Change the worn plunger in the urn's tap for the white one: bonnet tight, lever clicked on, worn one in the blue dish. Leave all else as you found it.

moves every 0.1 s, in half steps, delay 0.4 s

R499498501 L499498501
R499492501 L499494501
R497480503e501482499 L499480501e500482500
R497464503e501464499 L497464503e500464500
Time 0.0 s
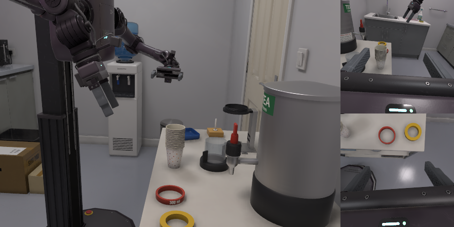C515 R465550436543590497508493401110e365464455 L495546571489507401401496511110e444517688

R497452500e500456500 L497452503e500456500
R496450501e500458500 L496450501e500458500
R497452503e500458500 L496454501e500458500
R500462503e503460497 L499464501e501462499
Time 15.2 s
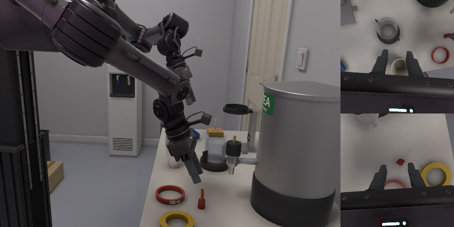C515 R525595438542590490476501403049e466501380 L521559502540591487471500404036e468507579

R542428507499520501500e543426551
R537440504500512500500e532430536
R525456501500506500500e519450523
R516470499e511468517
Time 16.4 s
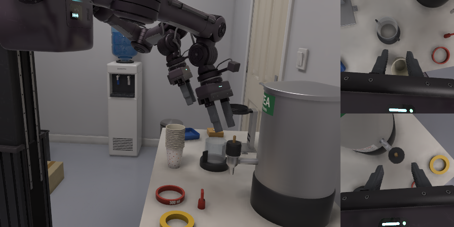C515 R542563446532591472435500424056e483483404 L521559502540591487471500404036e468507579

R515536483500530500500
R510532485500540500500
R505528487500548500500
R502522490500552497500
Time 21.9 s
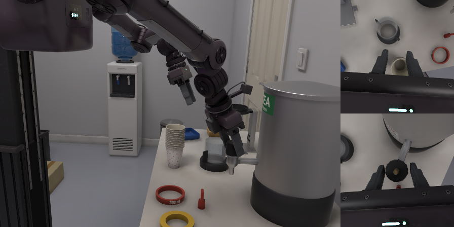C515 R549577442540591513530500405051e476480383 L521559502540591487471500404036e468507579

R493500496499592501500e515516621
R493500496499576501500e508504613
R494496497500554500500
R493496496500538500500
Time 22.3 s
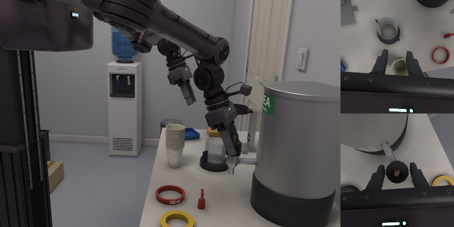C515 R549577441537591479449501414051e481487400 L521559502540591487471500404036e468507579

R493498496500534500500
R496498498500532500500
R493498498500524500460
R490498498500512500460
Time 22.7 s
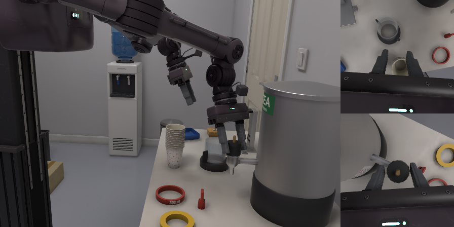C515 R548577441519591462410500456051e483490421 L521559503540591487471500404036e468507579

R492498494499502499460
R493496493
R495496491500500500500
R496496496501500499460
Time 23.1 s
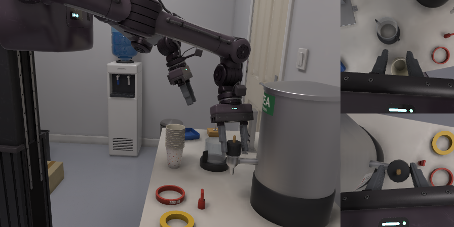C515 R548578441509591459402500478051e480489437 L521559502540591487471500404036e468507579

R497496497501500499490
R497496497500500500490
R499496496501492499490
R499496496501478499500
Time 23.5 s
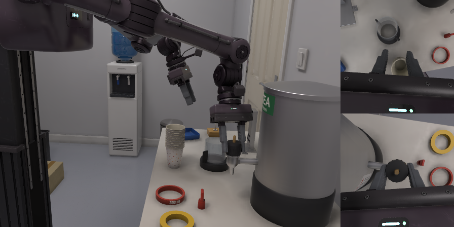C515 R548578440508590458402500479040e480490439 L521558502540591487471500404036e468507579

R500496497500470500500
R500496497501468499500
R500496497501466499500e504504446
R503494497500454500500
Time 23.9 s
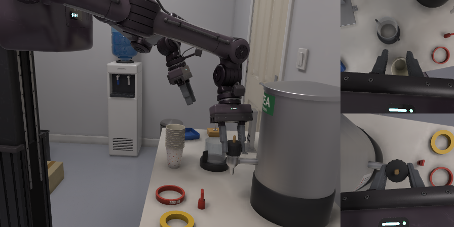C515 R548578440510591459403500477040e481490436 L521558502541591487471500404036e468507579

R503494497501434499500
R503494500501418499500
R503494500501404499500e483484395
R504494502501394499500
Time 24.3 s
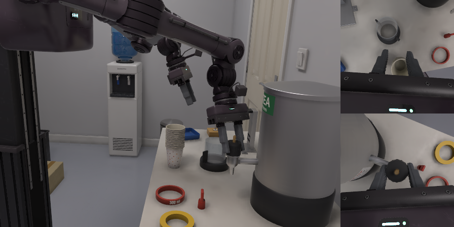C515 R548578441519591462411500455040e483490421 L521559502540591487471500404036e468507579

R503494503501390499500
R501494504501388499500
R500494506501388499500
R498494504501388499500
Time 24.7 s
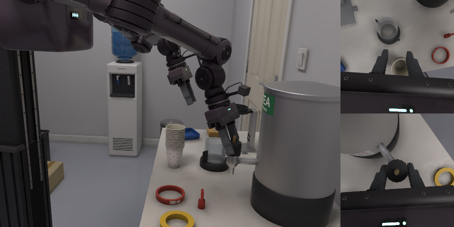C515 R548578441535591476444500417040e481487399 L521559502540591487471500404036e468507579

R497496506501388499500
R496496504501390499500
R496496504500400500500
R494496503501414501500
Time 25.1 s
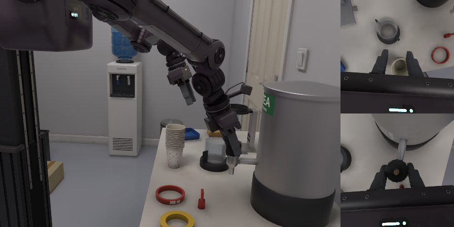C515 R548578442541591510524500403040e475481382 L521558502540591487471500404036e468507579

R497494503503448500500
R497494503
hold
hold
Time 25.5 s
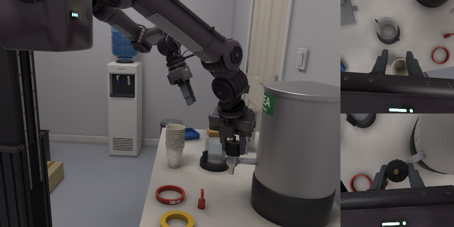C515 R548578442520591537588500453040e477476385 L521559502540591487471500404036e468507579

R497494503500498500510
hold
R497494503503500500500
hold
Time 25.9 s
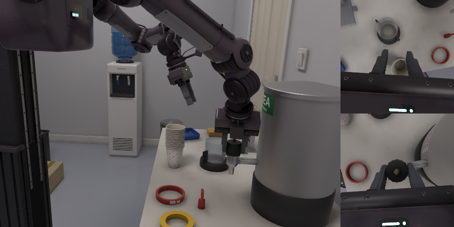C515 R548578442508591542598500483040e479475389 L521559502540591487471500404036e468507579

hold
hold
R497502497500516500500
R500502497499548501500
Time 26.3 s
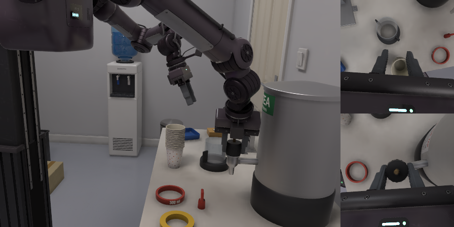C515 R548578442507591542599500483041e479474389 L521559502540591487471500404036e468507579

R500500494499578501500e483514464
R499498496500598500500
R499498496500608500500
R500498494500610500500
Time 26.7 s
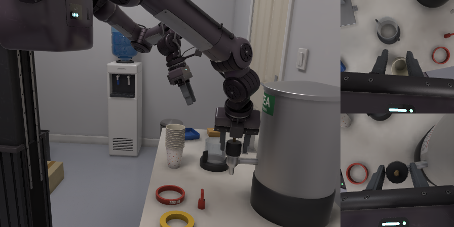C515 R548577443509590542598500478050e479475388 L521559502540591487471500404036e468507579

R503498494499610499500e513524531
R502500496499610499500
R499500496500612500500
R497498494500612500500
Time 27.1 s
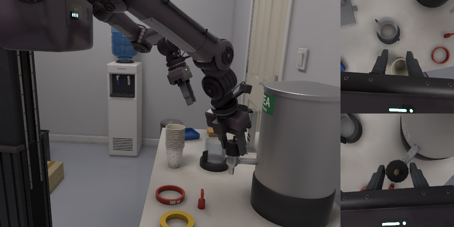C515 R548577442533591526560500420050e475479381 L521558502540591487471500404036e468507579

R496498493499606501500
R493500496499596501500
R492500497499588501500e512506621
R493498496500568500500
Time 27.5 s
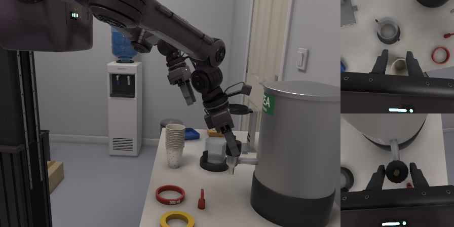C515 R549577441542591492479501402050e478486391 L521559502540591487471500404036e468507579

R494494497499548499500
R493498496500538500500
R496498496500534500500
R494498497500530500460
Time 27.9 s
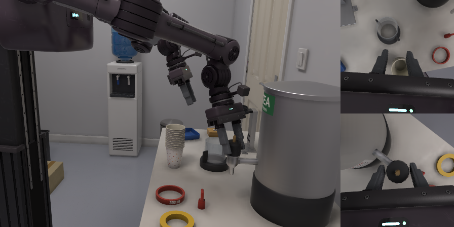C515 R549578441527591468423500436050e482491415 L521559502540591487471500404036e468507579

R492498500500516500460
R492498497499504499460
R493496493499500499460
R497496494501500499490
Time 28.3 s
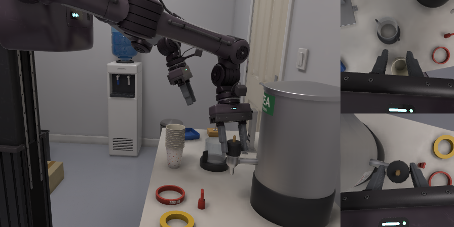C515 R548577440512591459404500472050e482490431 L521559502540591487471500404036e468507579

R497496494501500499490
R500496494500494497490
R500496494500482497500
R500496494501470499500
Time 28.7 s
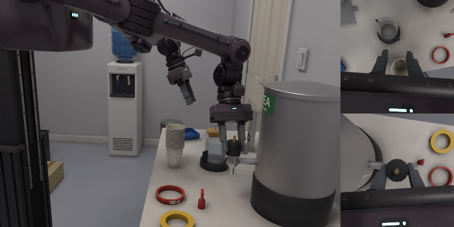C515 R548578441508591458402499479040e480490438 L521559502540591487471500404036e468507579

R500496494500466500500
R502496496500466497500
R503496494501452499500
R504496496501432499500
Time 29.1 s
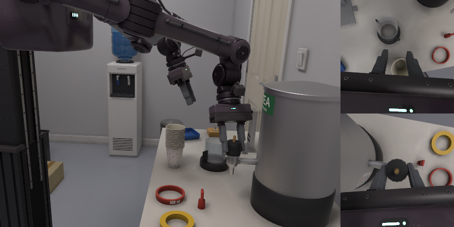C515 R548578441510591459403500476040e481490432 L521559503540591487471500404036e468507579

R503496497501418499500e489498395
R504496499501404499500
R506496500501394499500
R504496502501390499500
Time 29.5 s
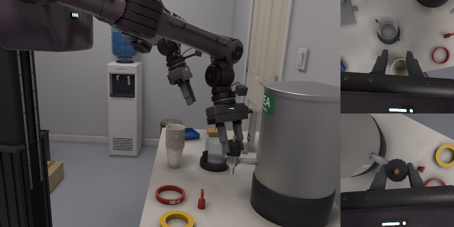C515 R548578441520591463413499451040e482490417 L521559502540591487471500404036e468507579

R503496503501390499500
R501496504501388499500
R500496506503388500500
R500496506503388500500
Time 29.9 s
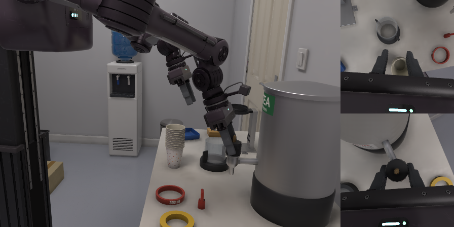C515 R548578441540591487472499404040e479487393 L521558502541591487471500404036e468507579

R497496506503390500500
R497496506503400500500
R496496504503416500500
R497494506503448500500
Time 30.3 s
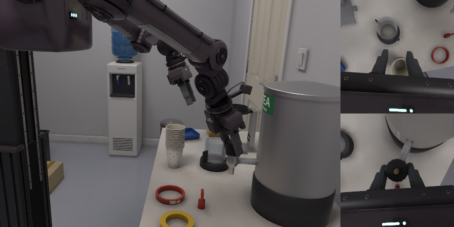C515 R548578442535591522553500415040e474481381 L521558502541591487471500404036e468507579

R498494504503482500510
hold
hold
R496498501
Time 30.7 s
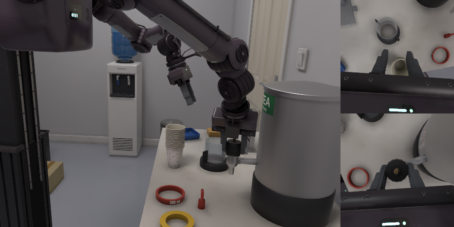C515 R548578442511591541597500475040e478476387 L521559502540591487471500404036e468507579

R493500498500504500500
R496500498500530500500
R497500497500564500500
R499500496500590500500e477518461
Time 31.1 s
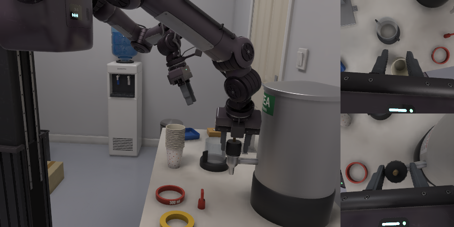C515 R548577443508590542599500483050e479476389 L521558502540591487471500404036e468507579

R500496494500604500500
R500498497500610500500
R502500496500610500500
R502500496500610500500
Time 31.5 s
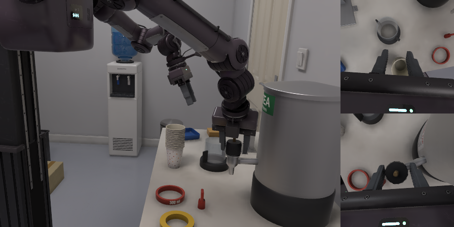C515 R548577443517591539591500459050e477477384 L521559502540591487471500404036e468507579

R500498494500612500500
R497498494500612500500
R497498494499610501500e531528611
R494498494499602501500
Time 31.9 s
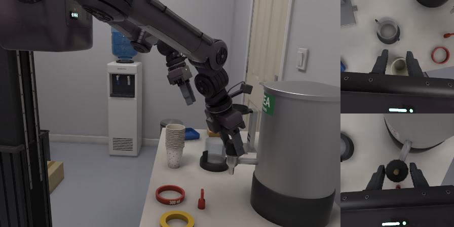C515 R549577442540591514532500405050e474483382 L521559502540591487471500404036e468507579

R493500496497594500500
R492500497499580501500
R492498497500558500500
R493498496500542500500
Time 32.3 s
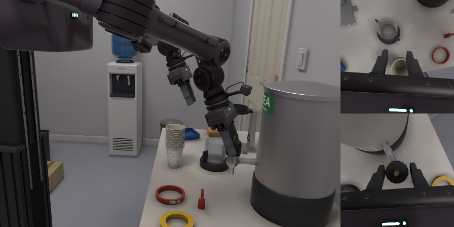C515 R549577441537591479450501414050e480490399 L521559502540591487471500404036e468507579

R496498496500538500500
R494496497499534499460
R493496498499518499460
R492498497500506500460
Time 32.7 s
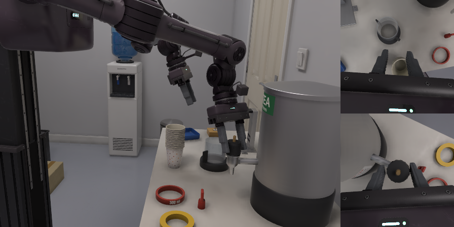C515 R548577441518591462410500457050e482492421 L521559503540591487471500404036e468507579

hold
hold
R494496494500498500460
R497496494499500499490
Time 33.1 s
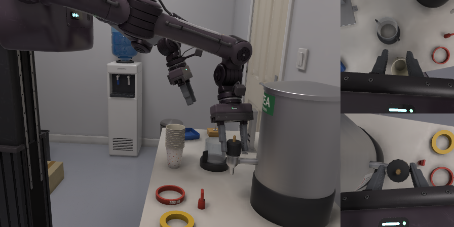C515 R548577441509590458402500479050e481490435 L521559503540591487471500404036e468507579

R497496494500500497490
R499496496501496499490
R502496496499482499500
R502496496500468497500
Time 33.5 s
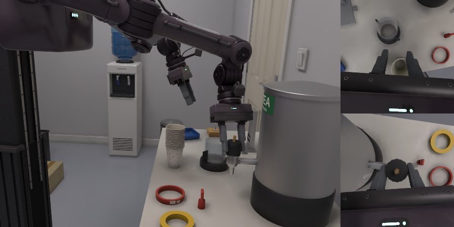C515 R548577441508591458402499480040e480490437 L521559502540591487471500404036e468507579

R502496496501462499500
R502496496501460499500
R504496496500444497500
R503496497500424497500
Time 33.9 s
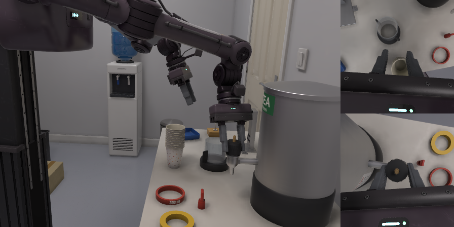C515 R548577441510591459403499474040e481491432 L521559503540591487471500404036e468507579

R504496499501410499500e490478394
R506496500501398499500
R504496502501390499500
R503496503501388499500
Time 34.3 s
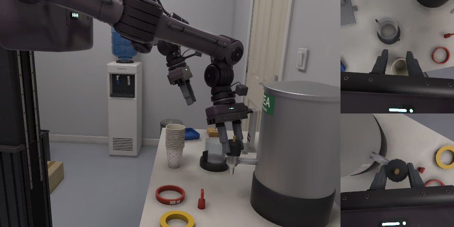C515 R548577441524591465418499443040e482492414 L521559503540591487471500404036e468507579

R503496503501388499500
R501496504501388499500
R500496506501390499500
R497496506503388500500
